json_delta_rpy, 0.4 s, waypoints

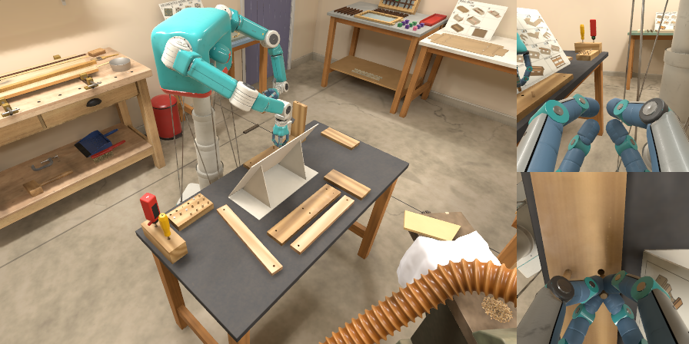R 449 -103 60, 0 0 -100, 24 -97 0, 2, tips 0 -7 122, 8 0 122, 0 8 123, -8 0 123. L 300 206 127, -28 -96 1, -69 20 70, 14, tips 0 14 123, 14 0 123, 0 -14 123, -13 0 123. Base. Camera 657 -1450 1033, -18 74 -65, 97 24 1

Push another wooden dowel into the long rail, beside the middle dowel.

{"right": {"position": {"x": -0.9, "y": -1.0, "z": -10.3}, "rotation": {"roll": -0.1, "pitch": -0.2, "yaw": 0.0}, "grip": 0.00, "thumb": {"thumb_x": 0.0, "thumb_y": 12.1, "thumb_z": -7.9}, "index": {"index_x": -16.1, "index_y": 0.0, "index_z": -10.1}, "middle": {"middle_x": -1.0, "middle_y": -18.0, "middle_z": -12.0}, "ring": {"ring_x": 18.8, "ring_y": 0.0, "ring_z": -12.8}}, "left": {"position": {"x": -0.1, "y": -0.1, "z": 0.0}, "grip": 0.12, "thumb": {"thumb_x": 0.0, "thumb_y": 0.1, "thumb_z": 0.0}, "index": {"index_x": -0.1, "index_y": 0.0, "index_z": 0.3}, "middle": {"middle_x": 0.0, "middle_y": -0.7, "middle_z": 0.4}, "ring": {"ring_x": 0.0, "ring_y": 0.0, "ring_z": 0.6}}, "base": {"forward": -0.1, "left": 0.0, "turn_left": 0.0}}
